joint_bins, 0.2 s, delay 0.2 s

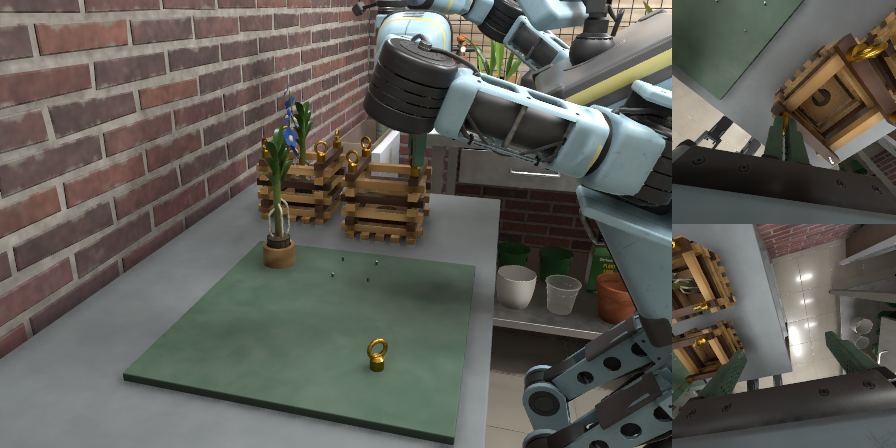R joints 158 41 -104 80 -64 106 -141, 533 -284 287, 0 0 -100, 0 -100 0, 110. L joints 138 24 -85 111 -71 95 -57, 407 52 164, 0 0 -100, 55 -83 0, 6. Torso joints 358. Base. Camera 253 1066 433, 27 -89 -36, -96 -29 0

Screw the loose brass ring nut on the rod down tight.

128 128 128 128 128 128 128 255 119 127 138 129 123 136 47 92 128 128 128 128
